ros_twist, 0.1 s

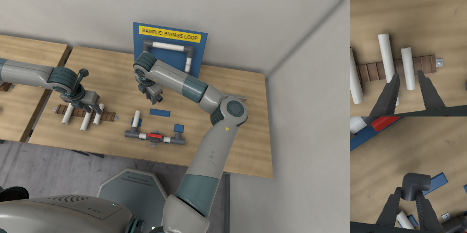R 594 -51 78, 0 0 -100, -57 -82 0, 32. L 470 198 73, 0 0 -100, 9 -100 0, 40. Base. Camera 232 -206 819, 37 2 -93, 21 -98 6

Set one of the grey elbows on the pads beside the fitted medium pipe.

right_twist: {linear: {x: -0.039, y: 0.064, z: -0.005}, angular: {x: -0.01, y: 0.00, z: 0.71}}
right_gripper: {position: 0.022}
left_twist: {linear: {x: 0.000, y: 0.000, z: 0.000}, angular: {x: 0.00, y: 0.00, z: 0.00}}
left_gripper: {position: 0.040}
cmd_vel: {linear: {x: 0.000, y: 0.000}, angular: {z: 0.00}}
